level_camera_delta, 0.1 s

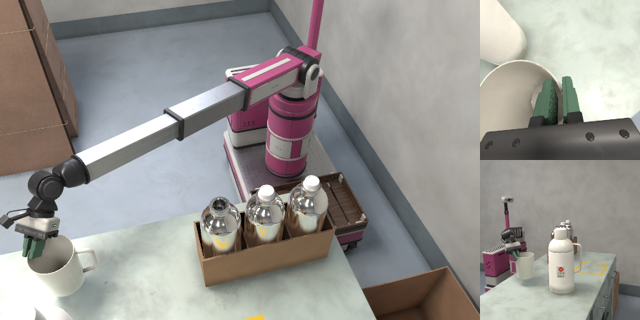R -553 1003 572, -21 69 -70, -95 3 31, 10. Camera 1997, 0 74 67, 100 0 0

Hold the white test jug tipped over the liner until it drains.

R484533493499500499490
